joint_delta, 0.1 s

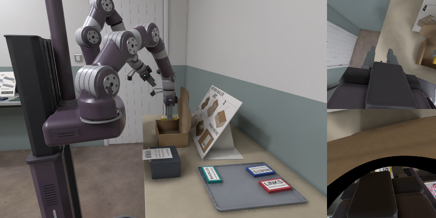R joints -42 45 16 79 0 40 54, 410 124 116, 0 0 -100, -20 -98 0, 51. L joints 26 -12 30 137 0 -21 -38, 381 345 276, 64 31 -70, -4 -90 -44, 36. Torso joints 746. Base. Camera 69 -793 459, 31 91 -29, 95 -32 0

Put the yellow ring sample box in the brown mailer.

R510545507473500475490491 L500501500499501500500500 B500500500
